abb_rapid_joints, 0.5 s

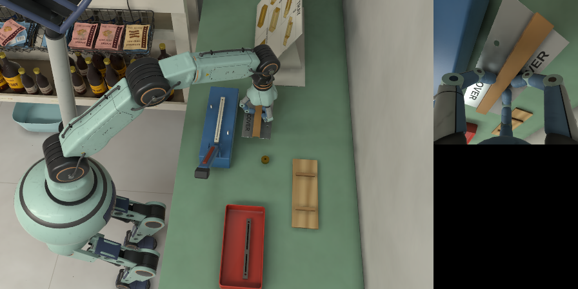R joints -26 34 63 -6 72 30, 542 254 68, 0 -1 -100, 100 -5 1, 24, tips 0 -26 132, 14 10 130, -14 10 131. Torso joints 144. Base. Camera 512 -677 1334, -7 53 -84, 100 8 -4
MoveAbsJ [-25.7,34.4,62.9,-6.0,72.5,30.1], vmax, fine, tool0;
g_MoveTo 24.3;
Set_thumb [0.0,-25.6,132.2];
Set_index [14.2,10.1,130.5];
Set_middle [-14.1,10.2,130.6];
Set_torso [143.7];
Set_base [0.0,0.0,0.0];

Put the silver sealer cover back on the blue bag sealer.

MoveAbsJ [-26.9,18.6,83.7,-6.4,67.7,32.0], vmax, fine, tool0;
g_MoveTo 9.4;
Set_thumb [0.0,-18.3,129.0];
Set_index [14.2,3.1,128.5];
Set_middle [-14.1,3.2,128.6];
